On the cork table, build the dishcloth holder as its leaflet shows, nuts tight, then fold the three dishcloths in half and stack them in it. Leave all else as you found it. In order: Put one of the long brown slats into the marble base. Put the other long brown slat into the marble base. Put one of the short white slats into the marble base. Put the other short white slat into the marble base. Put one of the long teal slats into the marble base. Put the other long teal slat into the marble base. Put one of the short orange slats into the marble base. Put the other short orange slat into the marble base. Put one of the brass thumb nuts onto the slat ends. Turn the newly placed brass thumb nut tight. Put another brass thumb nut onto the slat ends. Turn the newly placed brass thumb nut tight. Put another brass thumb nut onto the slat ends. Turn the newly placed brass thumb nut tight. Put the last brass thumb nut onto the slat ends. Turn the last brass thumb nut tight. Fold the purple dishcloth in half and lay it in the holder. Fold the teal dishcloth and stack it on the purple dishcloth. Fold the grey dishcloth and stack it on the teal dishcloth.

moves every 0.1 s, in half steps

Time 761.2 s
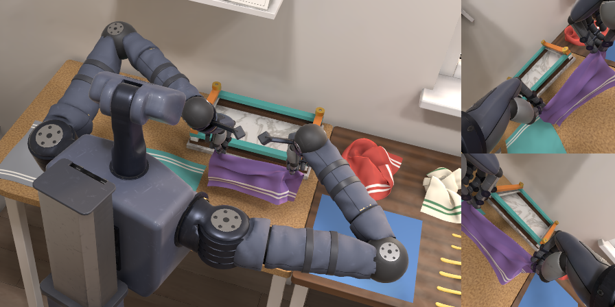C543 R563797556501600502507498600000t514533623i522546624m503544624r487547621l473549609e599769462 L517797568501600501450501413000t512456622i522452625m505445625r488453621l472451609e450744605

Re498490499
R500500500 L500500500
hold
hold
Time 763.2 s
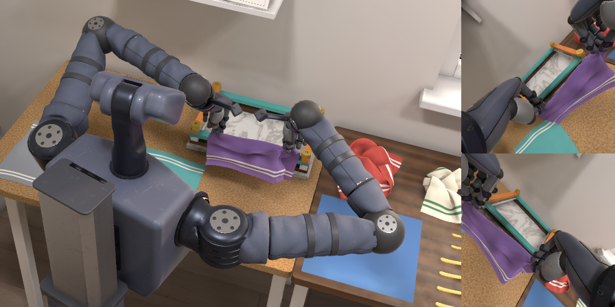C543 R560792570501600502507498600000t514533623i522546624m503544624r487547621l473549609e599765479 L515792582501600501450501413000t512456621i522452625m505445625r488453621l472451609e438743609

R499492540 L497492539
R502496540 L500496541
R502500540 L500500541
R502500540 L502500540
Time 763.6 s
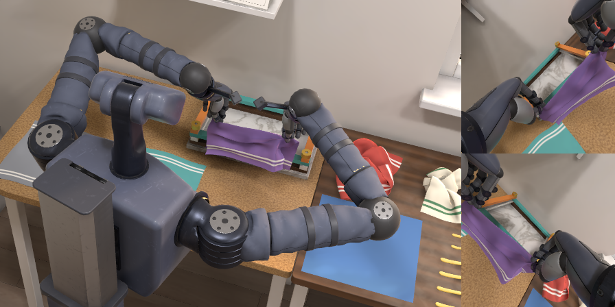C543 R560791579501600502507498600000t514533623i522546624m503544624r487547621l473549609e598765487 L515791591501600501450501413000t512456621i522452625m505445625r488453621l472451609e432745610

R502500540 L503500541
R503500541 L503500541
R503500541 L502500540e486502502
R504500539 L503500541e486500502
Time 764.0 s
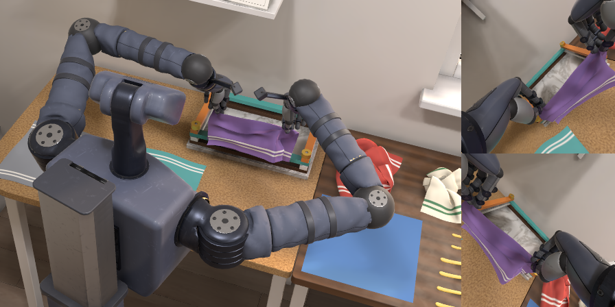C543 R561791588501600502507498600000t514533623i522546624m503544624r487547621l473549609e597764495 L516791600501600501450501413000t512456621i522452625m505445625r488453621l472451609e429747611

R503502538 L504502539
R506506538 L506506538
R509512537 L506510538
R510514536 L510514536
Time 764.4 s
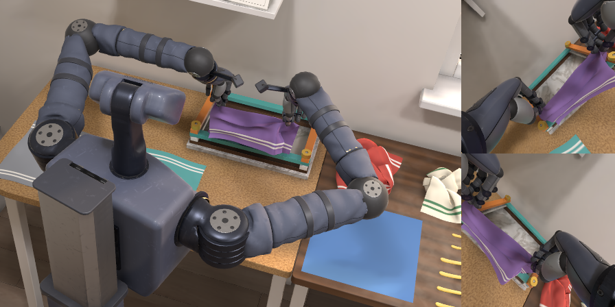C543 R562792597501600502507498600000t514533623i522546624m503544624r487547621l473549609e595765501 L517792609501600501450501413000t512456621i522452625m505445625r488453621l472451609e427749612

R510516536 L511516534
R511516534 L511516534
R511518532 L509518533
R509522530 L509520530
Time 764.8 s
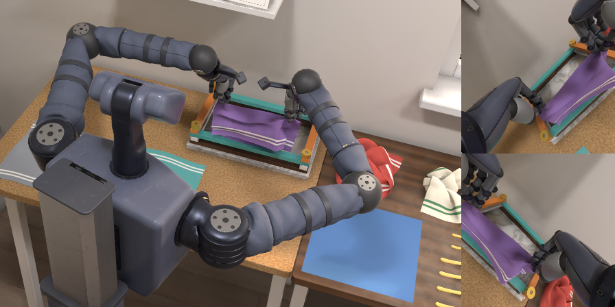C543 R564796604501600502507498600000t514533623i522546624m503544624r487547621l473549609e592766507 L519796617501600501450501413000t512456621i522452625m505445625r488453621l472451609e427752613

R507526526 L507526526
R507530521 L508532522
R505534519 L507534521e504510501
R507534521 L507532521
